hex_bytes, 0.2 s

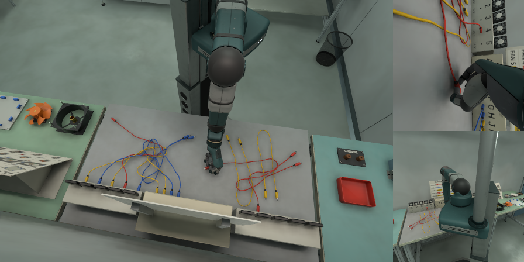R 38 936 265, -49 84 -23, 48 4 -88, 1, tips 18 34 107, 18 56 107, 6 44 64. Base. Camera 943, -1 90 44, 100 1 0

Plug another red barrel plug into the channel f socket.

6BD7EA7978227D1831FEA7F27B38337E98468318008037F0800800800
